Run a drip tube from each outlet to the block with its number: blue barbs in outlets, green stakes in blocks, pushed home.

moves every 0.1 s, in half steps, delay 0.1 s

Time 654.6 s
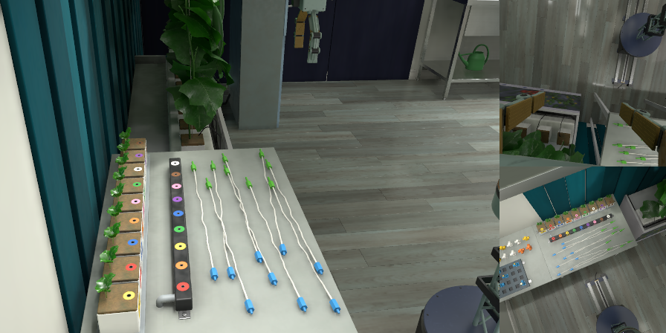C529 R555621673500600500515500401176e628463616

hold
B505500500
B517500500
B533500499
B545500499
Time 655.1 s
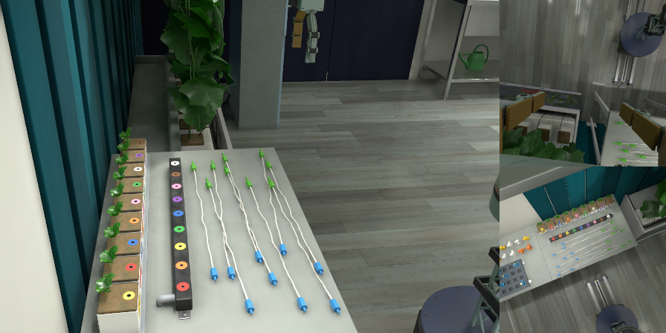C529 R549620672499600500514500401176e622462615

B548500499
B541500499
B528500499
B512500500
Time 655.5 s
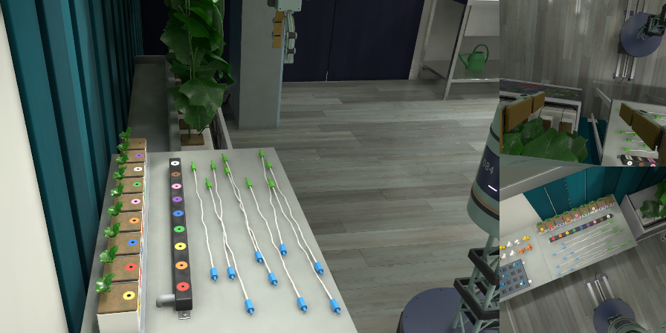C529 R531621670500600500514500401176e605463613

hold
hold
hold
hold
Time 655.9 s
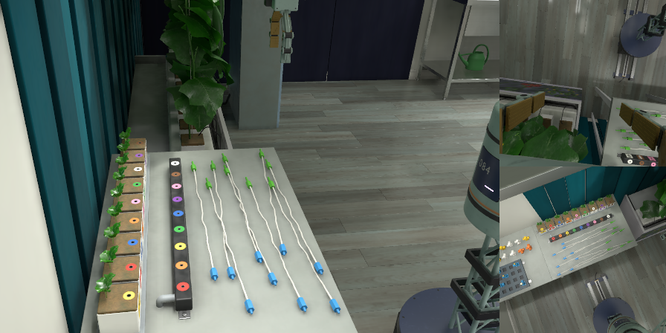C529 R532621670500600500514500401176e604463613

hold
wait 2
Re503504497
R500498500e507510494
Re509514494
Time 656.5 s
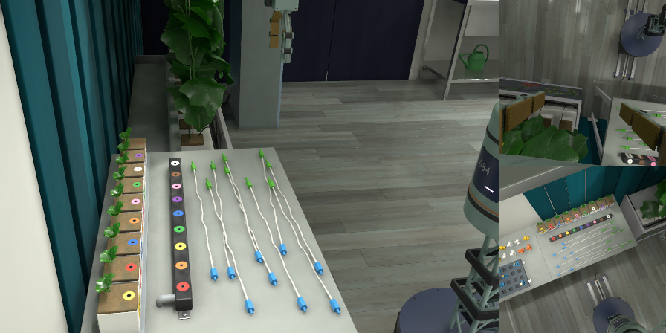C529 R532621670500600500514500401176e605463613

Re510516491
Re510518491
Re512522491
Re512524491
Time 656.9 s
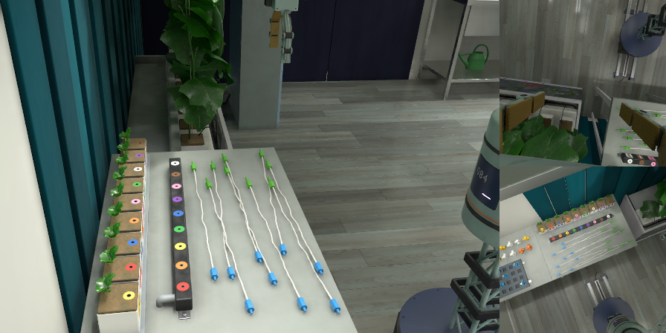C529 R531621670500600500514500401176e608467611

Re512526491
Re512526491
Re512528491
Re512528491
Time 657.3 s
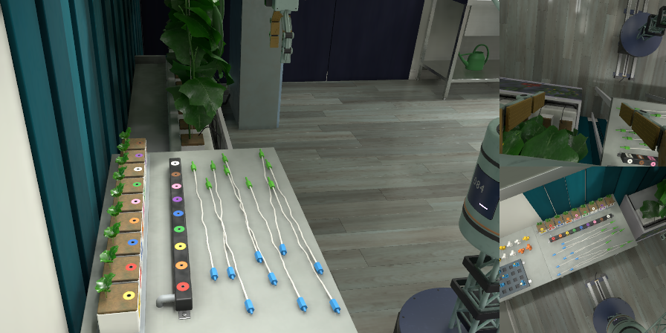C529 R531621670500600500514500401176e610472609

Re512528491
Re510528491
R500502500e510528491
Re509524494
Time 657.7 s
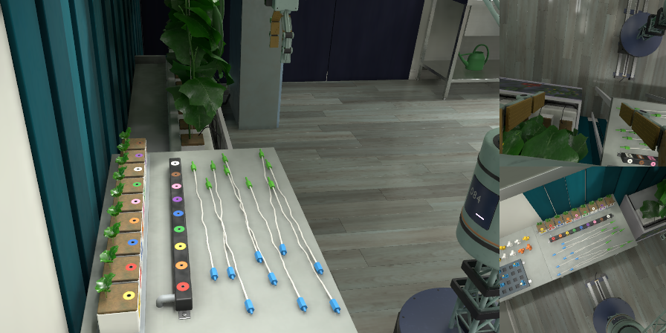C529 R532621670500600500514500401176e612477607

Re505518495
Re503514497
R500504500
hold
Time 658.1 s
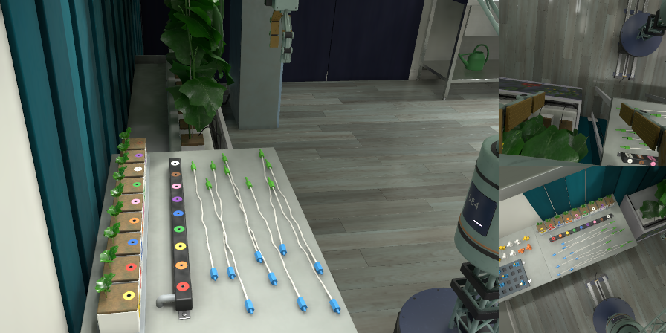C529 R531621670500600500514500401176e614481606

hold
hold
R495504481501492498460
R489506455501484496460
R479510417502472491460
